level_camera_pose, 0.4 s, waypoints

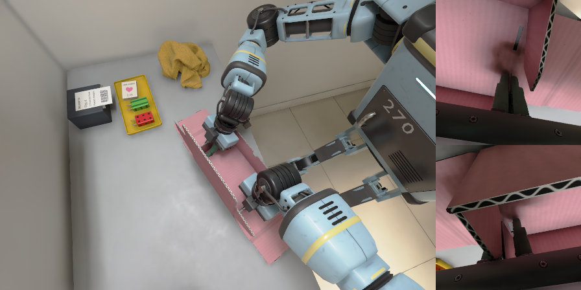R 0 628 268, -35 90 -25, 57 0 -82, 16. L 124 621 88, -12 99 -9, 57 0 -82, 3. Base. Camera 646, 5 91 42, 100 -5 0
R500657317465590475557500418016 L531655272488599491557500418003 B500500500

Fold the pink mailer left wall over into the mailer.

R498660316465590475557499418000 L530655272487599491558501418003
